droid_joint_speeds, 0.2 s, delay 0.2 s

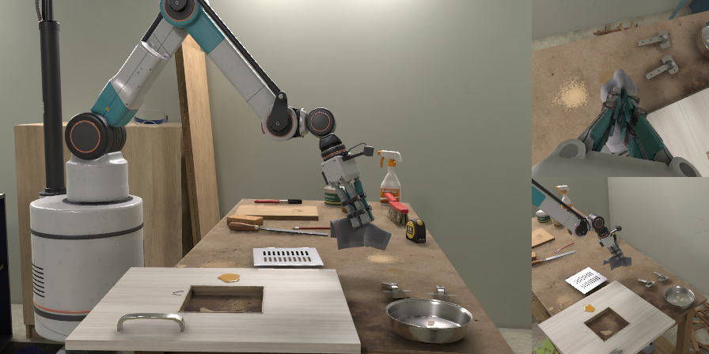R joints 48 37 139 -9 65 -152, 478 -554 138, 17 -40 -90, -96 -29 -5, 7. Torso joints 54. Camera -566 -1511 414, 61 78 -13, 79 -61 0

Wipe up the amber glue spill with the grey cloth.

[0.23, -0.27, 0.05, 0.12, 0.26, 0.37, 0.94, 0.000]
